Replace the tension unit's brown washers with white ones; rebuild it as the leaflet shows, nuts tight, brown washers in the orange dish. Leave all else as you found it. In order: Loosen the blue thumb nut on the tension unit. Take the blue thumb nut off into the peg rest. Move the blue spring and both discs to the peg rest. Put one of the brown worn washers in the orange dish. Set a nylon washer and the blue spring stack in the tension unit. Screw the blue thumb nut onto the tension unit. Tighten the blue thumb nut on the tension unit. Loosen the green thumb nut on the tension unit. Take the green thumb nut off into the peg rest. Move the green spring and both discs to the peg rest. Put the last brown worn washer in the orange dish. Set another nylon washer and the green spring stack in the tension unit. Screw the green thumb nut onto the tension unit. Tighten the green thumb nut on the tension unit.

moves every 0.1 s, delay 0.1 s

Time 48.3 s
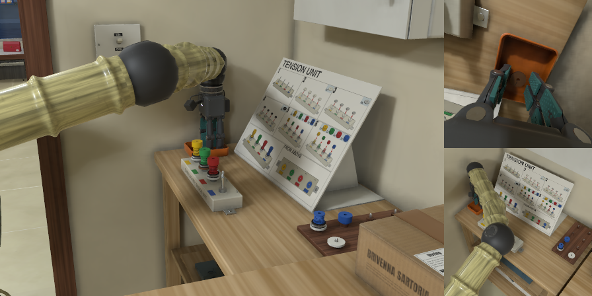C519 R489613589500600500468500595039e461541473

R500498500
R500491500
R500483499
R501478497e499491496
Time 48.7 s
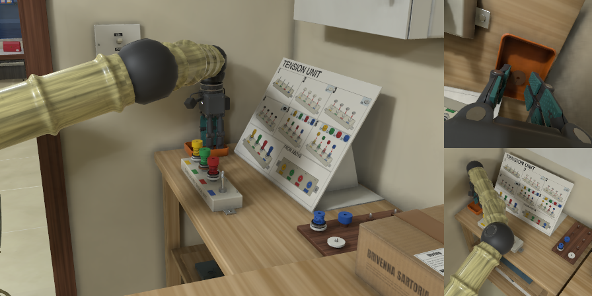C519 R489608589500600500468500595039e460538472

R503477492e501491492
R509481480e505490481
R514486468e509490470
R519492458e512492461
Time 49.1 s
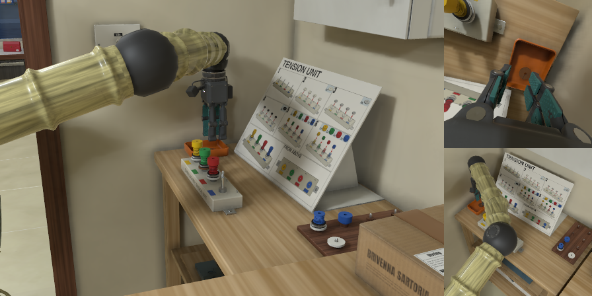C519 R492601580501600500468500595039e462534464

R521495453e512494457
R522497452e511497456
R522497452e509497457
R522497451e507496457
